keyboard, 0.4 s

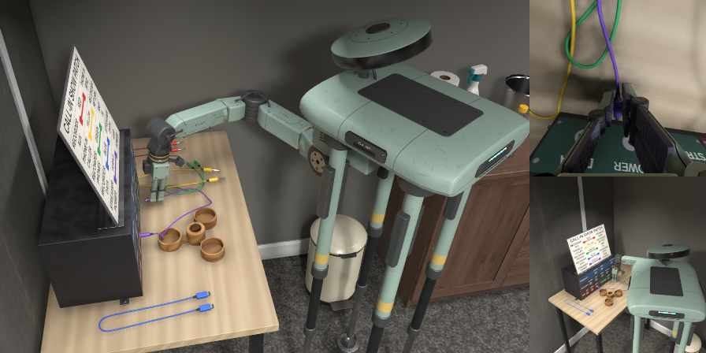R -330 1124 1298, -15 99 -6, 40 0 -92, 11. Base. Camera 1154, 2 62 78, 100 -3 0

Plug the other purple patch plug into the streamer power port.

> d5 r19 s25 e10 x10
